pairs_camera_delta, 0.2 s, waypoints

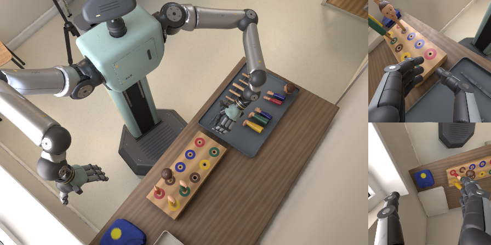R -339 219 1023, 6 43 90, 76 -60 24, 126, tips 0 -75 145, 23 74 147, 0 74 147, -23 74 147. L 158 18 1454, -62 64 46, -12 -65 75, 24, tips 0 21 145, 23 -21 147, 0 -20 147, -23 -21 146. Base. Camera 1454, -6 -44 -90

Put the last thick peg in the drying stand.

R: position x=+0 y=+0 z=+0 rotation rx=-0.1 ry=+0.0 rz=+0.0 index index_x=+0 index_y=+0 index_z=+0 middle middle_x=+0 middle_y=+0 middle_z=+0 ring ring_x=+0 ring_y=+0 ring_z=+0 | L: position x=+23 y=-41 z=+26 rotation rx=+1.8 ry=+9.8 rz=+1.8 grip=+1 thumb thumb_x=+0 thumb_y=+1 thumb_z=+0 index index_x=+0 index_y=+0 index_z=+0 middle middle_x=+0 middle_y=-1 middle_z=+0 ring ring_x=+0 ring_y=+0 ring_z=+0 | base forward=+0 left=+0 turn_left=+0.0
